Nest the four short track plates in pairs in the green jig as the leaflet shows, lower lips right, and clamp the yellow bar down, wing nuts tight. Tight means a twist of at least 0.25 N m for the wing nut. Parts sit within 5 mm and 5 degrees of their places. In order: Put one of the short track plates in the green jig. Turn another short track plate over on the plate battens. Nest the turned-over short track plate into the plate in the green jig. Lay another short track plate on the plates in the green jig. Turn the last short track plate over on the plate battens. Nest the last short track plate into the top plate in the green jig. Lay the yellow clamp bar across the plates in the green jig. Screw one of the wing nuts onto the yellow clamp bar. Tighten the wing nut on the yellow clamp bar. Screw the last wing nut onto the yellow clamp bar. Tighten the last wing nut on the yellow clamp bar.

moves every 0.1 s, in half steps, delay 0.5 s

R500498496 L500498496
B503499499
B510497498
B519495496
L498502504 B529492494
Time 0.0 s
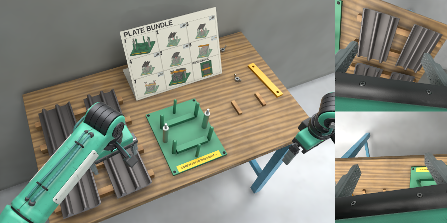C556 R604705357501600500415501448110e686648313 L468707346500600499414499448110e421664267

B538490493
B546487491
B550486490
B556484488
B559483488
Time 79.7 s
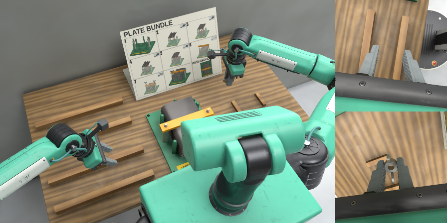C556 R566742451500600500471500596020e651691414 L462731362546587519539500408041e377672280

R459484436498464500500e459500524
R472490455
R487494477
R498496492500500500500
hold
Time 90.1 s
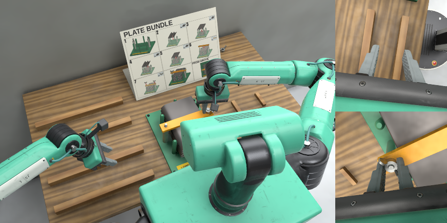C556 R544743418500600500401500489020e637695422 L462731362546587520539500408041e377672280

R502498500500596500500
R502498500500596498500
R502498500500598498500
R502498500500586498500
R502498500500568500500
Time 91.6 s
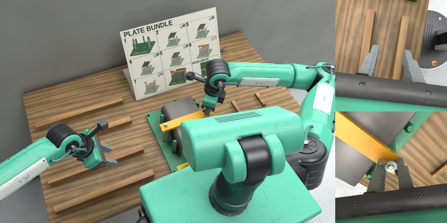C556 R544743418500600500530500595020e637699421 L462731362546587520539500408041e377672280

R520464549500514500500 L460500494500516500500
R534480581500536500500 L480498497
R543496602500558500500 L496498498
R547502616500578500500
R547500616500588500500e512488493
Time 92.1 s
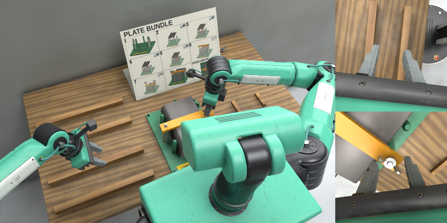C556 R545739418500600500532500595044e637698421 L452731361547586516533500406041e377673273

R545500612500594498500
R543500606500596498500
R541502604502596500500
R541502602502596500500
R541502602502596498500
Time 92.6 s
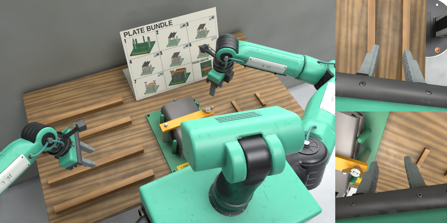C556 R552735437500600500559500580044e643694418 L446731360549586513526500403041e378674270

R541500606500596498500
R543500614500594500500
R547502618502590500500
R545502612502574498500
R541500604502558498500
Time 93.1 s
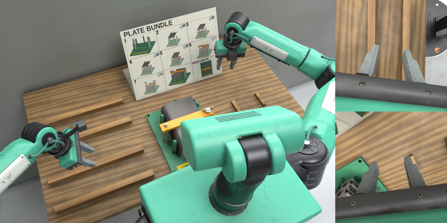C556 R565736468500600499600500499044e643693419 L447731360549586513526500403041e378674270

R530500579502532498500
R520500553
R509498526
R502498508502500500500
R500498498502500500500
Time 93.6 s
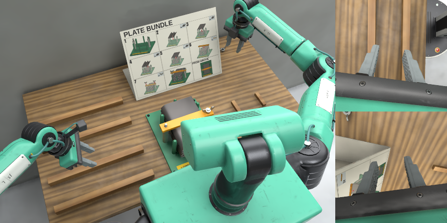C556 R576737495500600499572500431044e633693424 L447731360548586513526500403041e378674270

hold
hold
hold
hold
hold
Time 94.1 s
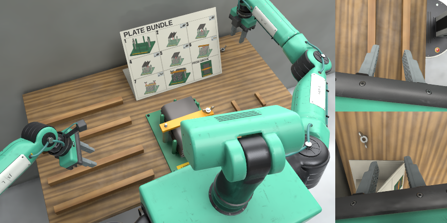C556 R582737510500600499557499418044e625692428 L447731360549586513526500403041e378674270

L502500498
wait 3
B500496503
B501484512
R502498500 L502498500 B503467524
B504454533
B504450536
B504453534
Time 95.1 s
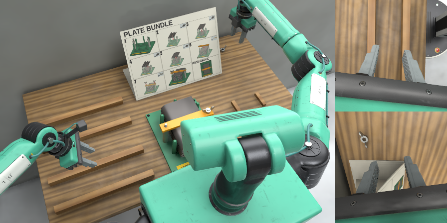C556 R582737510500600500557500418044e625692428 L447731360549586513526500403041e378674270

B503463527
L494500494500500500500 B502479516
hold
hold
hold
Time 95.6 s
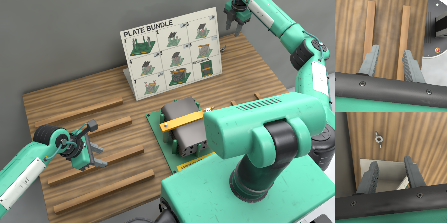C556 R578737520500600500563500422044e627692444 L454731361548586517533500406041e395674266

hold
hold
hold
hold
L500500496
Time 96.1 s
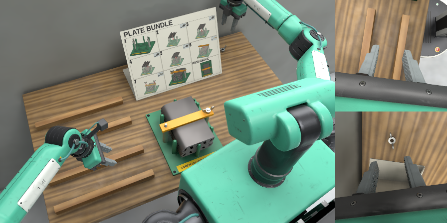C556 R574737529500600500568500427044e628692453 L461731362546587519539500408041e405674263

hold
hold
R502514498
R502530498
R502554498
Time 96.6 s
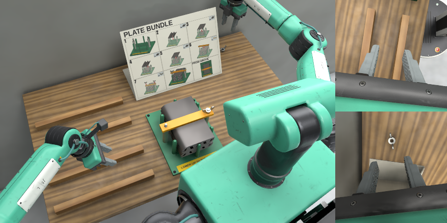C556 R574737529500600500568500427044e628692453 L461731362546587519539500408041e405674263

R500568498
R502576498
R502570498
R502556498
R500536498
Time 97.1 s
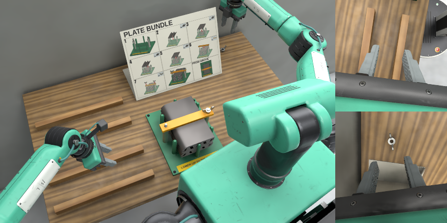C556 R574740529500600500568500427044e628693453 L461731361546587519539500408041e405674263

R502516498
R500504498
hold
hold
hold
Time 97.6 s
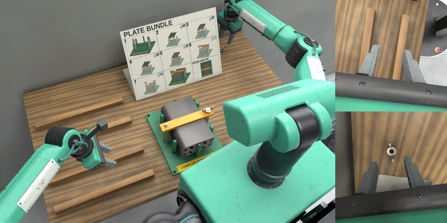C556 R574758529500600500568499427044e627700452 L461731362546587519539500408041e405674263

hold
R502496498
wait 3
R500514496
R500530494
R502546494
R502550496500498502500
R500546498
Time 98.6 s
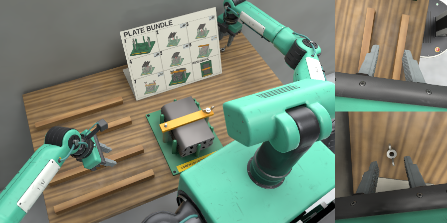C556 R574760529500600500568500427044e627701452 L461731362546587519539500408041e405674263

R500534498
R502518498
R500504498502500500500
R500498498
hold
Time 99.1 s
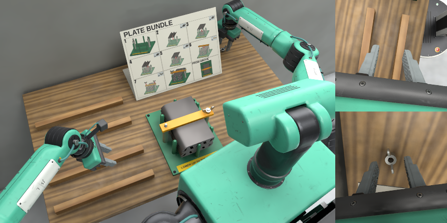C556 R574769528500600500569500427044e626704451 L461731362546587519539500408041e405674263

R500498498500500500460
R500498498500500500460
R500498498500500500466
hold
R502494498
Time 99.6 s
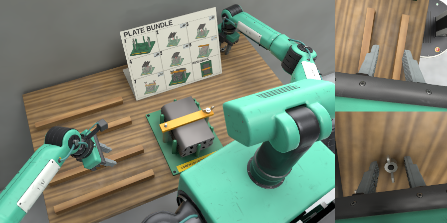C556 R574774528500600500569500427044e625706450 L461731361546587519539500408041e405674263

R502476498
R502452498
R502420498500494500500
R502394498500488500500
R502372498500474500500
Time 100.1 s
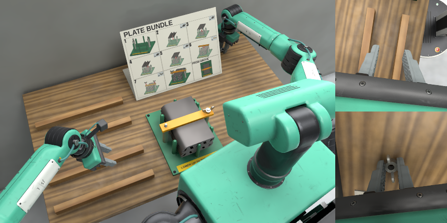C556 R574774528500600500569500427020e625706450 L461731362546587519539500408041e405674263

R502364496500458500500
R502360498500448500500
R500362494500442500500
R493366482502438500500
R484370467502432500500
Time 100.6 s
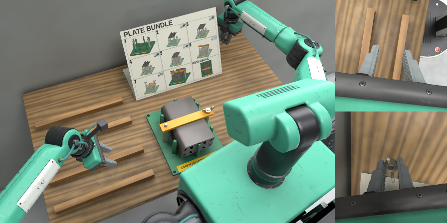C556 R574756528500600500573501432020e628700451 L461731362546587519539500408041e405674263

R471394439500430500500
R456418416500426500500e510468500
R445450394500422500500e522468497
R439474383500420500500e520468495 Le498498502
R436492375498416500500e508486498
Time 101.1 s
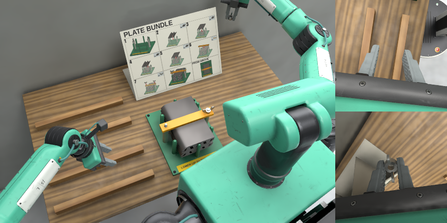C556 R573720526500600501597501476020e630686453 L461731362546587519539500408041e405674263

R434500377498414500500e498498500
R434502377498412500500e488484503
R432500375500412500500e480482505
R434500373500412500500e470492507
R434500377498412502500 Le498498502
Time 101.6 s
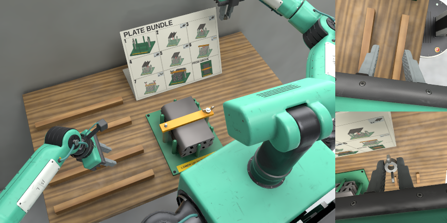C556 R562705505500600501593500538020e635677452 L461731362546587519539500408041e405674263

R434500377498414502500e450484510
R432500375498414500500e440480511 Le498492504
R434502375498416500500e430492511
R434498379498420500500e420492510
R434502377500422500500
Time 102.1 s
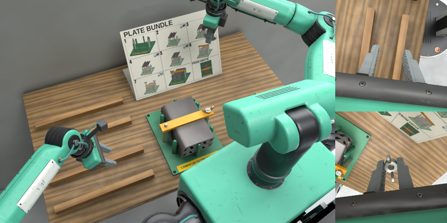C556 R544705473500600502537498593020e632674453 L461731361546587519539500408041e405675263

R436502377500426502500
R438510379498432502500
R441524383498436500500
R447552400498442500500
R458580420498448502500
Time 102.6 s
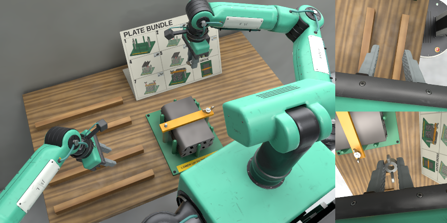C556 R525705439500600501455499590020e616670456 L461732361546587519539500408041e405674263

R474598449500458502500
R489602470500466502500
R497582488500480502500
R502556496
R502526500
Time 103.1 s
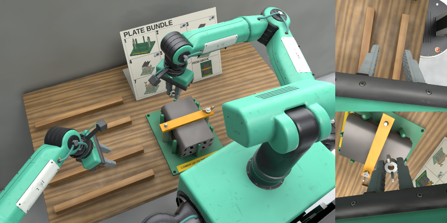C556 R508713410500600500413500549020e590672455 L461732361546587519539500408041e405674263

R502508500
hold
hold
hold
R504498500
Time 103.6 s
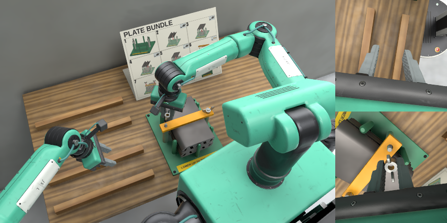C556 R505734404500600500405499530020e584685454 L461731361546587519539500408041e405674263

R504498502
R506500502
hold
R504498500
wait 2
R500506490
R497512482
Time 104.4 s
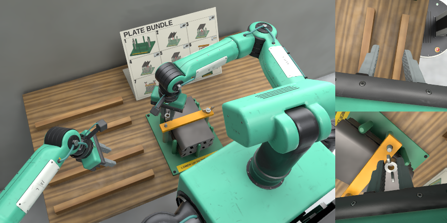C556 R506735405499600501405499530020e585686454 L461731361546587519539500408041e405674263

R495514478
R495510482
R498510490
R502510496
R504512500
R504512500
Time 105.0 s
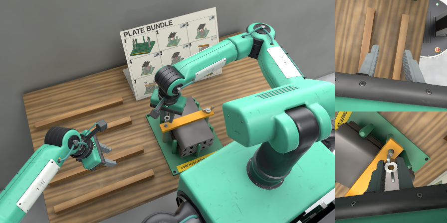C556 R505736402499600501405499530020e583687453 L461731361546587519539500408041e405674263

R502514500e500500500
R502514498500504500500e500502500
R502510498500520500500
R502506500500542500500
R502504500500574500500
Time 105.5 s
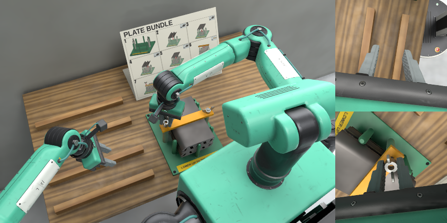C556 R504740401499600501405499530020e581689453 L461731361546587519539500408041e405674263

R502504500500602498500
R502504500500618498500
R502502500500614498500
R502494500500574500500
R502488500500528500500
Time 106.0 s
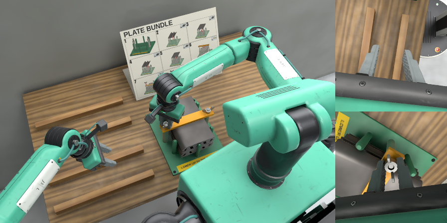C556 R504742401500600501413499550020e581689452 L461731361546587519539500408041e405674263

R502486500
hold
hold
R502486500500500502526
hold
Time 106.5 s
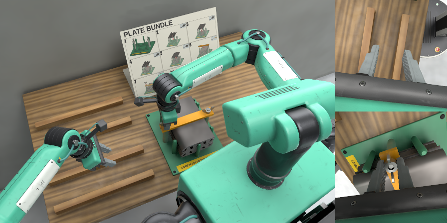C556 R504742401501600501477499597020e581693452 L461732361546587519539500408041e405674263

hold
hold
R504500496
R505498488498500500500
R519496485498496500500
R545498486500488500500
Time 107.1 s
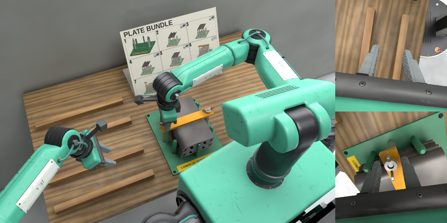C556 R504741401500600501478499598034e581692452 L461731361546587519539500408041e405674263

R553498480500480500500
R538498464500478500500
R508498454500478500500
R478500451500478500500
R457500470498478500500
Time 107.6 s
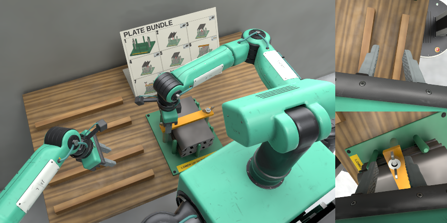C556 R505740399500600500477500597046e581692452 L461732361546587519539500408041e405674263

R450498496498478500500
R461498524500478500500
R484500547500478502500
R513500555500478502500
R538498552500478502500
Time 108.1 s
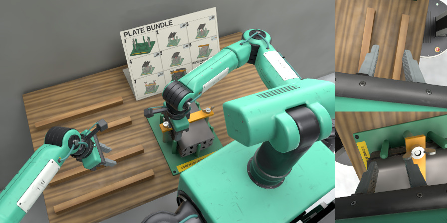C556 R511740390500600500460500591047e579692452 L461731361546587519539500408041e405674263

R558498533500480500500
R562500505500480500500
R549500476500478500500
R524498455500478500500
R496498448500478500500
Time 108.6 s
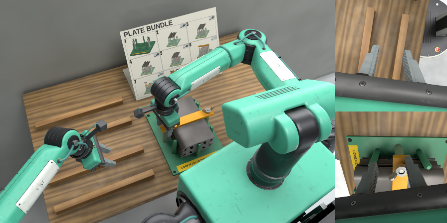C556 R504740396500600500442501581046e578691451 L461732361546587519539500408041e405674263

R470500455500478500500
R455500478500478500500
R452498508500478500500
R468498537498478502500
R493500556498478502500
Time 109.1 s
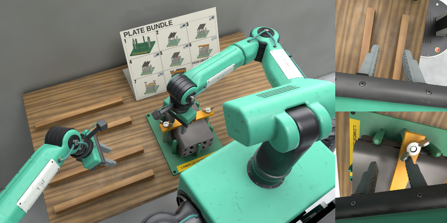C556 R515740396500600500427500568046e587691454 L461731362546587519539500408041e405674263

R519500561500478502500
R542500552502480502500
R555498526502480502500
R554498496500480500500e536490506
R537498466500478498500
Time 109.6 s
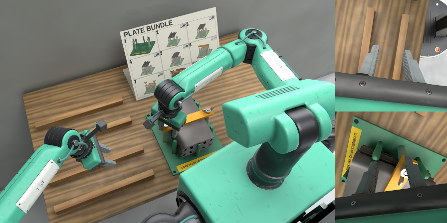C556 R506741394501600500415501553045e578691451 L461731361546587519539500408041e405674263

R514498447500478498500
R490498448500478500500
R466498463500478500500
R456500490500478500500
R455500522498478500500
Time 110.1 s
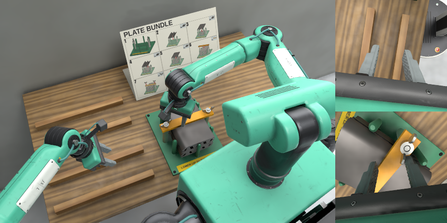C556 R513741403499600500407500537047e592690455 L461731362546587519539500408041e405674263

R472500547498478502500
R495500566500478502500
R521498561500480502500
R542498542500480502500
R551498512502478502500
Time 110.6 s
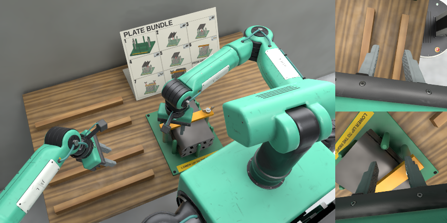C556 R510741394501600500401501516045e582689453 L461731361546587519539500408041e405674263

R547500480502478500500
R532500457500478498500
R508500446500478498500
R482498453500478500500
R459498474500478500500
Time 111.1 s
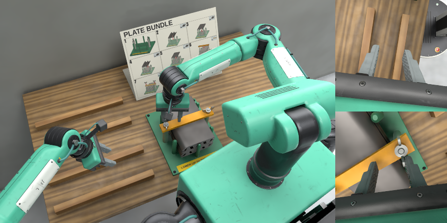C556 R510741406500600499400500496047e590688454 L461732362546587519539500408041e405674263

R450500506500478500500
R456500536498478500500
R468502539500484502500
R481506513
R492508490
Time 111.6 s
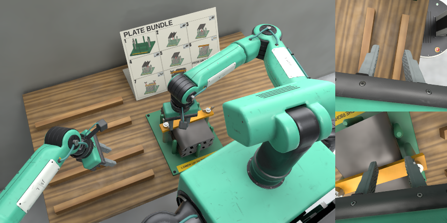C556 R515741398500600500403500476046e588689454 L461731361546587519539500408041e405674263

R497506488
R502504494
hold
hold
hold
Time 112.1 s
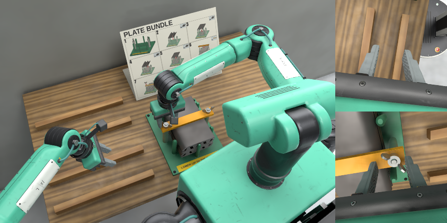C556 R505742402500600500408500462046e582689453 L461731361546587519539500408041e405674263

hold
hold
R502498500500500500460
R502498500500500500460
R504498500500500500460
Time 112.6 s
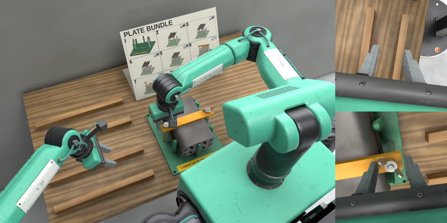C556 R504743401500600500408500462046e581689452 L461731361546587519539500408041e405674263

R504500500500500500478
R502498500500506500500
R502498500500538500500
R502498500500574500500
R502498500500594500500
R502498500500598498500
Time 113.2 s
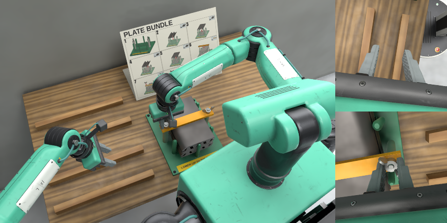C556 R504743401501600500408500462020e581689452 L461731361546587519539500408041e405674263

R502498500500598498500
R502498500500596498500
R502498500500596500500
R502498500500598498500
R502498500500598498500
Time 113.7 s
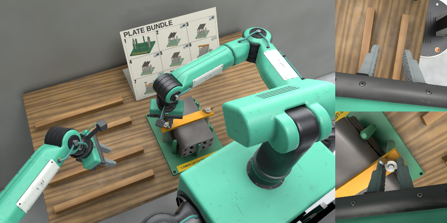C556 R504743401500600500400500505020e582691452 L461731361546587519539500408041e405674263

R502498500500596498500e498506498
R502498500500598498500
R502498500500596498500
R500498500500578498500
R500498500500556498500
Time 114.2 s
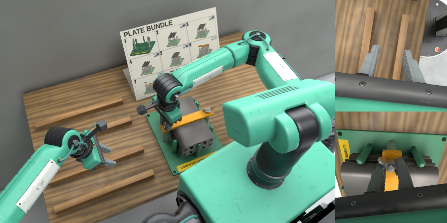C556 R504743401500600499441501580020e582694452 L461731361546587519539500408041e405674263

R502498500500534500500
hold
hold
hold
R502498500500506500530
